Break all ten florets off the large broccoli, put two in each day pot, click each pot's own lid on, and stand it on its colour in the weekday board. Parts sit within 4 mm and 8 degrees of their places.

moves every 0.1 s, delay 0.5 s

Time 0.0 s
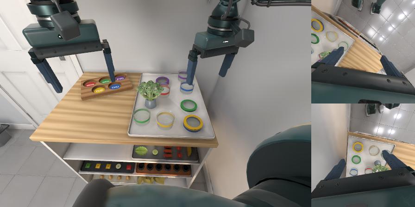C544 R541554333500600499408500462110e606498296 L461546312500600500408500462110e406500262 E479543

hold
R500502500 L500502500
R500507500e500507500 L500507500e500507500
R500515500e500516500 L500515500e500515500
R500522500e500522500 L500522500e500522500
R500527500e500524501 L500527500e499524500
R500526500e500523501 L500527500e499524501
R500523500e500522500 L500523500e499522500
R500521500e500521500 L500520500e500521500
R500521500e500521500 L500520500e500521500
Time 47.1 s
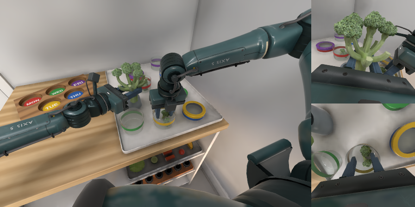C544 R511594331496599515596500527042e585517321 L485573348567510573574500432033e394557260 E479543

R489450520499474500500 L516499514500508500500
R489452521499474500500e485488501 L507500507500504500500
R489456522499473500500e480487502
R489467522500473499500
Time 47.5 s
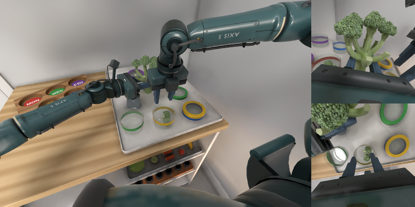C544 R509577334494599514593500537042e586511318 L499574361585510552553500415033e412561273 E479543

R489479522500473499500 L500499500
R489490522500472499500
R490496522500472499500
R490500522500473499500
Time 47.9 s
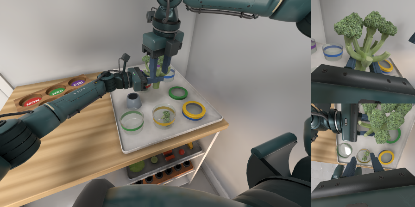C544 R504554343491599508571501570042e581506318 L508574369592510538538500407033e428559280 E479543

R490503522500473499500
R489505522500473499500
R490506522501473499500
R490506521501474499500
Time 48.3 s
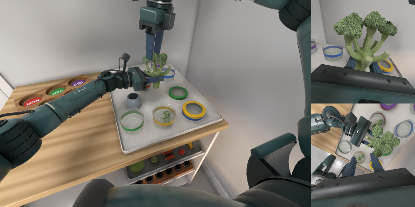C543 R500543351490599504543501590042e572504320 L508574370592510538538500407033e428559280 E479543

R492506519501475499500
R493505515501480499500
R495503511501487499500
R498501506500493499500
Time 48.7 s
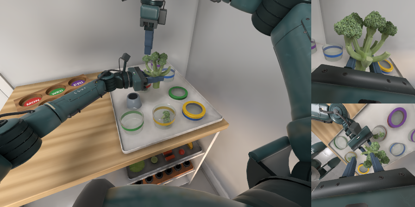C544 R495544361491600498500502600042e561507323 L508574370592510538538500408033e428559280 E479543

R500501502
R500501500500500500500
R500500500
hold
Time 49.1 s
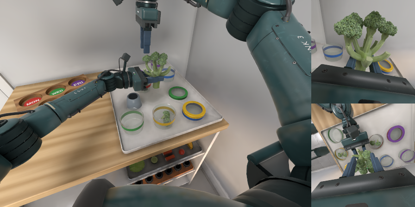C544 R491546369494600495467503594042e550510325 L508574370592510538538500408033e428559280 E479543

hold
R500508500501500501500
R500516500
R500520500500500501500
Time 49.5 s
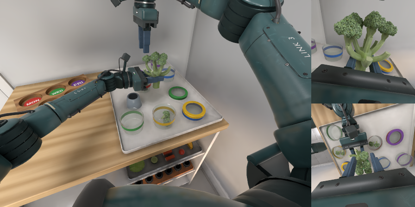C544 R490546371495600495461503592042e547511325 L508574370592510538538500407033e428559280 E479543

R499518500500500501500
R498517499
R499514499
R499509499
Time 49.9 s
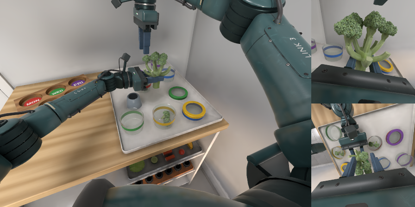C543 R490548371494600495461502592042e548511325 L508574370592510538538500407033e428559280 E479543

hold
R500500500
hold
R500500500500500500479
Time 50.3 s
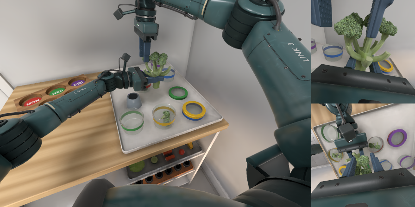C544 R490555371493600495461501592042e551515326 L508574370592510538538500407033e428559280 E479543

R500500500
hold
hold
hold
hold
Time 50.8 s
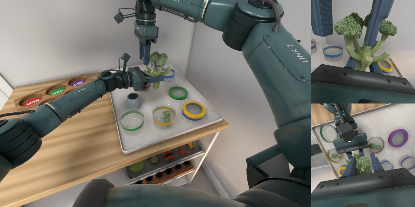C544 R490557370493600495461501592042e552516327 L508574370592510538538500407033e428559280 E479543

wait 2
R500493500
R501486501
R501473500
R500465499500501500500
R498457492500505501500
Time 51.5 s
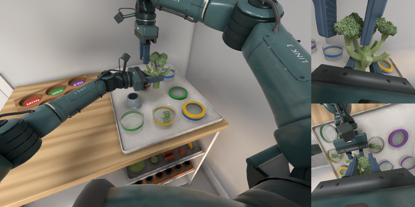C544 R490557370493600495461501592032e552516327 L508574370592510538538500407033e428559280 E479543

R496458484499511503500e502478491
R493472474499518505500
R491488467499524507500
R491499463499527508500
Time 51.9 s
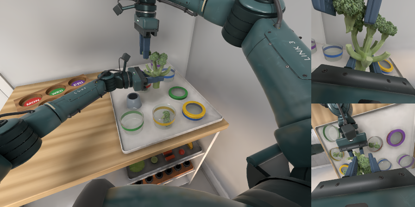C544 R490550371493600495461501592032e550513326 L508574369592510538538500407033e428559280 E479543

R490503461499528509500
R490513461500528509500
R490525462501528509500
R491536464501527508500
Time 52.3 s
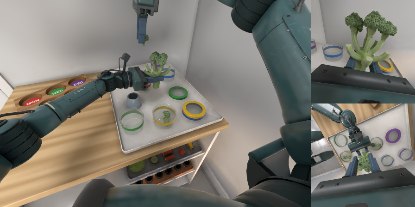C543 R488536363487599497479500598032e552505323 L508574370592510538538500407033e428559280 E479543

R492542466502526507500e516501497
R492547468502524506500e508500498
R493548471503522506500
R495550475502519505500
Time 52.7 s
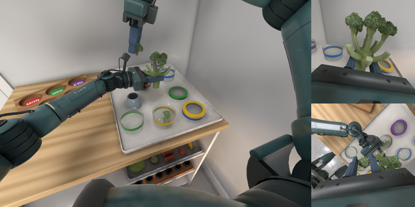C544 R485538349477597504514499599032e566504321 L508574370592510538538500407033e428559280 E479543

R496548480502515503500
R497540486501511502500
R498528491501507501500
R499514496500503501500
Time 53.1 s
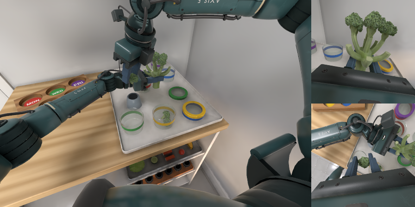C543 R481558333470594519553499585032e573505320 L508574370592510538538500407033e428559280 E479543

R500505499
hold
hold
R500500500
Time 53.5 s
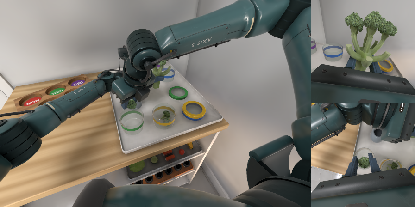C544 R480574326471592528567499574032e569508322 L508574370592510538538500407033e428559280 E479543

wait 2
R498511501e496502502
R497523502e491507504
R498531501
R499531500
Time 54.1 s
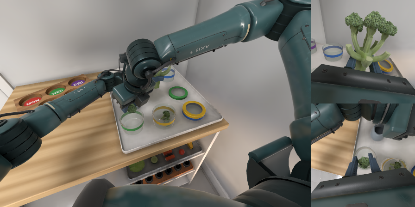C544 R480578326470591528569500572032e568509323 L508574370592510538538500407033e428559280 E479543

R500528499
R500523500
R501514500
hold
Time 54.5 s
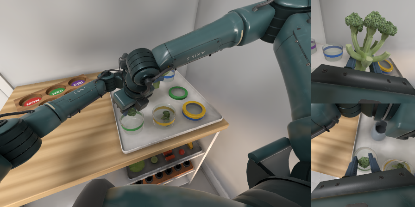C544 R479584326471591528569500572032e566510324 L508574370592510538538500408033e428559280 E479543

hold
hold
hold
R500500500500501499510
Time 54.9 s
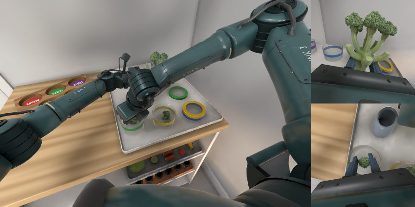C544 R479595326470591528569500572032e564517326 L508574370592510538538500407033e428559280 E479543

hold
R499500500500500500500
hold
R500497500
R500486500
R500472500e505482494
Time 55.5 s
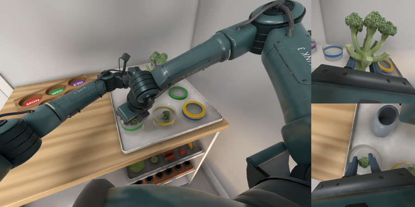C544 R479595326471591528570500572032e563517327 L508574370592510538538500407033e428559280 E479543

R501458502500499500500
R502449504499497500500
R504446507499496499500
R507446510499494498500
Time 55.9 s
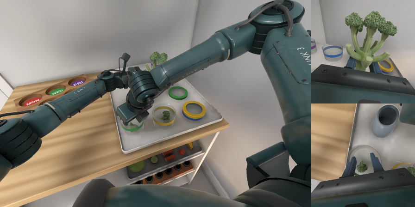C544 R479595326471591528570500572042e563517327 L508574370592510538538500407033e428559280 E479543

R511450517498489497500
R515455525498485497500
R520462532497481496500
R524468536497477494500e511502497
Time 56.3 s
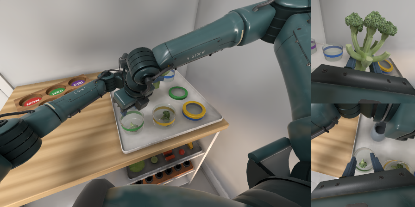C543 R480583327471591528569500572042e568510324 L508574370592510538538500407033e428559280 E479543

R526472538497475493500
R526475539498475494500
R526480540498474493500
R528486542499474492500
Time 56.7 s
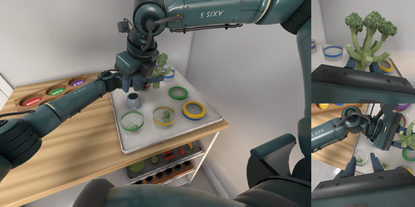C543 R483561332471593522560500580042e575506320 L508574370592510538538500407033e428559280 E479543

R528495542500474492500
R529504542501474492500
R528511542502474492500
R526514540502476493500
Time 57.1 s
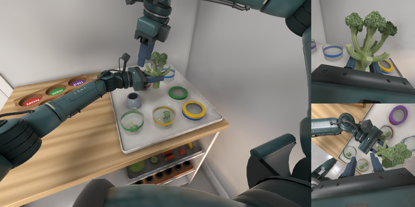C544 R494546349474596507527501596042e578507320 L508574370592510538538500408033e428559280 E479543

R521513531502481494500
R515510522502487495500
R507505512502493497500
R502502504
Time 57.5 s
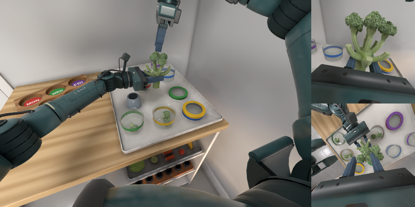C544 R505543366483599497490502599042e571509323 L508574370592510538538500408033e428559280 E479543

hold
hold
hold
R499509500
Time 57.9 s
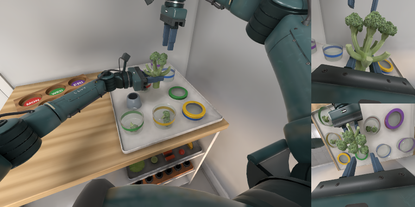C544 R512547379491599494465502594042e562512325 L508574370592510538538500408033e428559280 E479543

R497517499501499500500
R497521499
R498519499
R499518499
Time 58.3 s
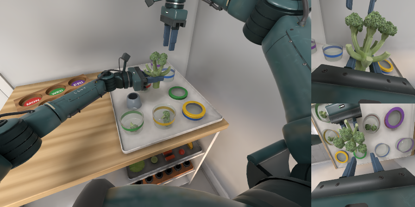C544 R514548381493600495461502592042e562512325 L508574370592510538538500407033e428559280 E479543

R499515499
R499509500
hold
hold
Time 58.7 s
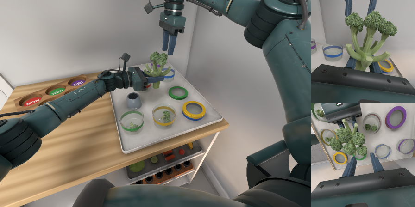C544 R513552380493600496460501592042e563514326 L508574370592510538538500407033e428559280 E479543

R500499500500500500479
hold
hold
hold
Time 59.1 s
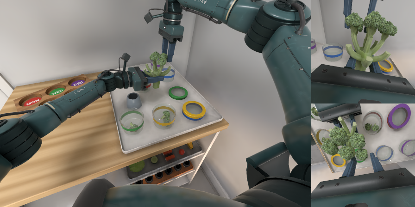C544 R512559380493600496460501592042e565517326 L508574370592510538538500407033e428559280 E479543

hold
hold
R500494500
R501487500
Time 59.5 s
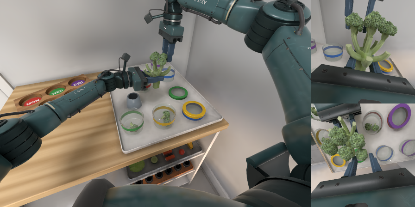C544 R512559380493600496460501592032e565517326 L508574370592510538538500408033e428559280 E479543

R501476500
R500468499e491483496
R497457496499502501500
R493454490499506502500
R485467476499514504500
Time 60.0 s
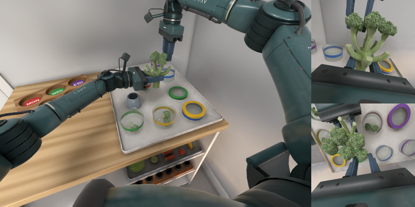C544 R512558380493600496460501592031e565517326 L508574370592510538538500408033e428559280 E479543

R477485463499522506500
R474498457499526508500
R473503456499527508500
R473511456499527508500e526498492
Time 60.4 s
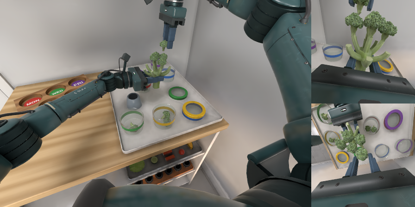C544 R512543379492600495462501593031e561511325 L508574370592510538538500407033e428559280 E479543

R473519456500527508500
R473524457501526508500
R473525458502526508500
R474526458502526507500
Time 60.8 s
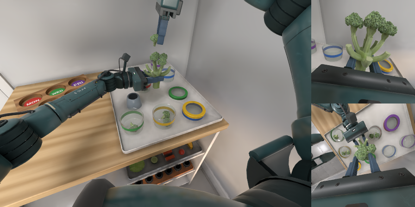C544 R504538367484599498487500599031e569507322 L508574370592510538538500407033e428559280 E479543

R476528459502525507500
R480536466502520506500
R485544474501516504500e486499504
R489548481501512503500
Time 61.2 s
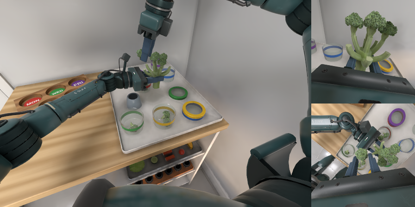C544 R493546346474596509530499595031e578506319 L508574370592510538538500407033e428559280 E479543

R491546485501510502500
R494537489501507502500
R496526492501505501500
R498513496
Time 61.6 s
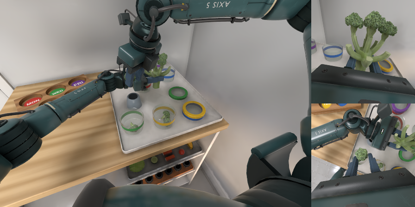C543 R485557333470593521556499583031e576504319 L508574370592510538538500407033e428559280 E479543

hold
hold
hold
R500500500
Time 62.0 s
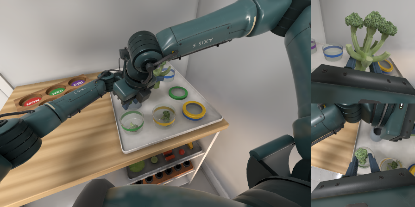C544 R481576326471591528568500573031e570507322 L508574370592510538538500408033e428559280 E479543

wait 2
R498510502
R496521503e493508505
R497529503e491511506
R499529501e493513506
R500526500e494512505
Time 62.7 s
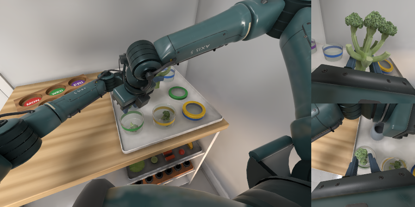C544 R481579325471591529569500572031e568508323 L508574370592510538538500407033e428559280 E479543

R500522499
R500512500
hold
hold
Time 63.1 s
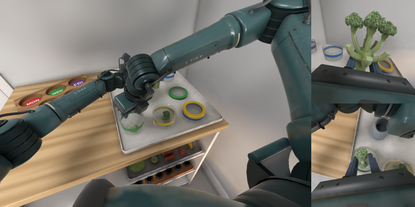C544 R479587326471591528569500572031e565511324 L508574370592510538538500408033e428559280 E479543

hold
hold
R500500500499500500511
hold
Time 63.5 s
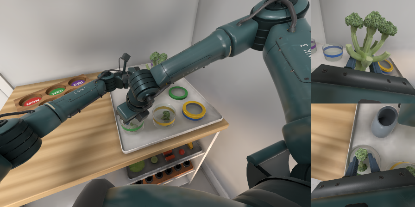C544 R479595326471591528569500572031e563515326 L508574369592510538538500407033e428559280 E479543

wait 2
R500498500
R500485500
R500470500
R501455502500498500500
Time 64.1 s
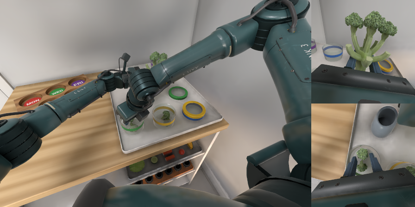C544 R479594326471592528569500572042e563515326 L508574370592510538538500407033e428559280 E479543

R502446505500496499500e516478489
R504441509499493499500e517478487
R505443512498489498500e517484489
R508450518497483497500e515494493
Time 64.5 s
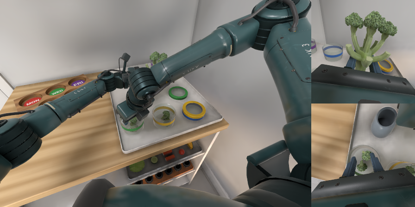C544 R479592326471592528569500572042e564514326 L508574370592510538538500407033e428559280 E479543

R512459525497478495500
R515468530497475494500
R516476531497473493500
R516480532498472492500
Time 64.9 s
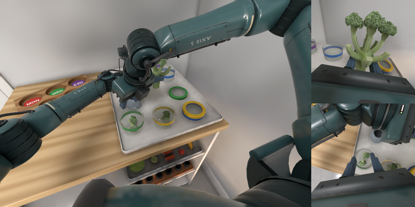C544 R480575327471592527567500575042e570506321 L508574370592510538538500407033e428559280 E479543

R516482532499471492500
R516483532500471492500
R517485532501471492500
R517489532501472492500
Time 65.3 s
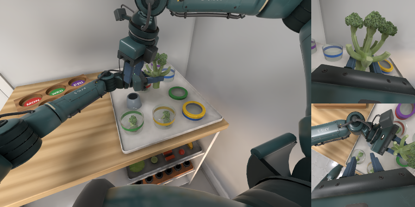C544 R484554337471595513541500591042e575505320 L508574370592510538538500407033e428559280 E479543

R516494531502474493500
R512499525502480494500
R509500517502486496500
R505501509501492498500
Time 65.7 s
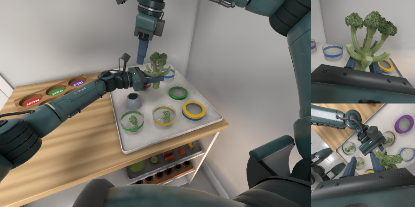C544 R491545351479598499502501600042e570507322 L508574370592510538538500408033e428559280 E479543

R502501503501497499500
hold
hold
hold
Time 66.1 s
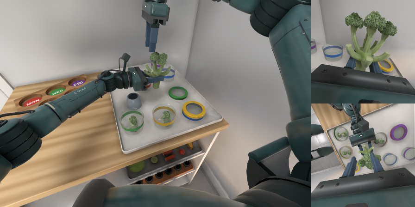C544 R496542362489599495469501595042e562508323 L508574370592510538538500408033e428559280 E479543

R499508500
R499517500500499499500
R499521500
R499519500501499500500
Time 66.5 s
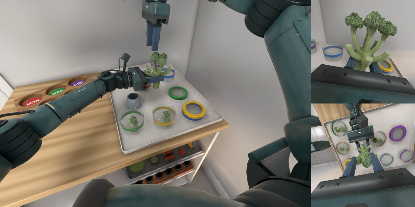C544 R498542365492600495460502592042e560508324 L508574370592510538538500407033e428559280 E479543

R499517499e505504501
R499515499500500500500
R499508499
hold
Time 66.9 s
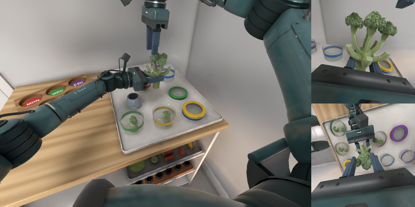C543 R498546365493600495460502592042e561509324 L508574370592510538538500407033e428559280 E479543

R500500500
R500500500500500500479
hold
hold
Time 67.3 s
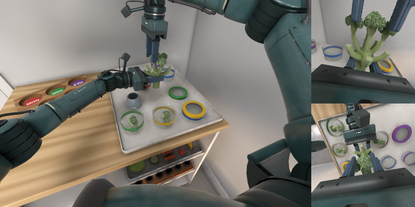C544 R497553365493600496459501591042e562511325 L508574370592510538538500407033e428559280 E479543

hold
hold
hold
R501494500
R501487500
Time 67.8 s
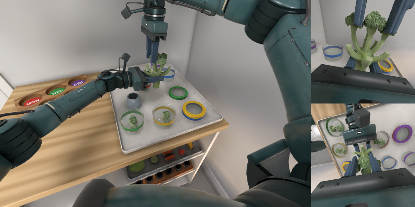C544 R497553365493600496459501591033e562512325 L508574370592510538538500407033e428559280 E479543

R501475501
R501469502500501500500
R503467507500507502500
R506469514499515503500
R510480521499522504500
